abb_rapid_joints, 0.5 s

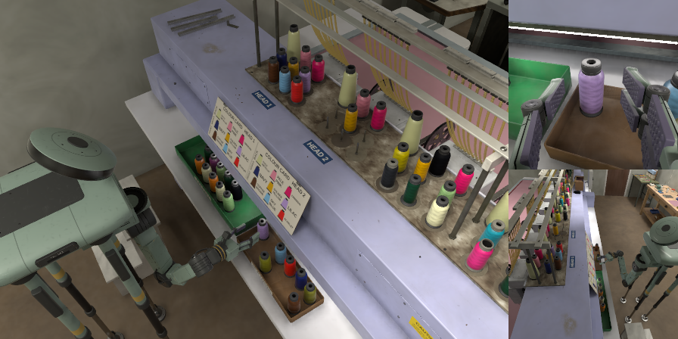R joints 83 3 -18 143 -107 95 -33, 577 -201 125, 94 23 -26, 24 -97 0, 64. Torso joints 609. Base. Camera 184 -1057 1561, 31 59 -75, 85 -53 -7
MoveAbsJ [83.2,3.2,-18.5,142.9,-107.1,95.4,-33.5], vmax, fine, tool0;
g_MoveTo 63.8;
Set_torso [609.2];
Set_base [0.0,0.0,0.0];

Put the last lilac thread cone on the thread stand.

MoveAbsJ [77.8,1.7,-22.4,139.7,-114.8,89.0,-35.8], vmax, fine, tool0;
g_MoveTo 58.8;
Set_base [0.0,-0.1,0.0];
